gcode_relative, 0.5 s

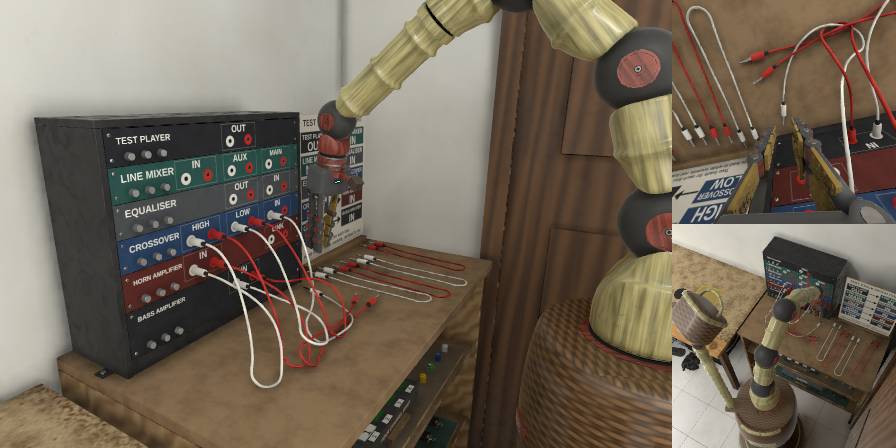R 617 -263 144, 16 -10 -98, 54 84 0, 25. Base. Camera 396 724 461, 18 -95 -27, -98 -18 0

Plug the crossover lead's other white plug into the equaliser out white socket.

G91 G1 X4.7 Y-4.1 Z-48.6 A0.1 B0.1 C-0.9 S25.4
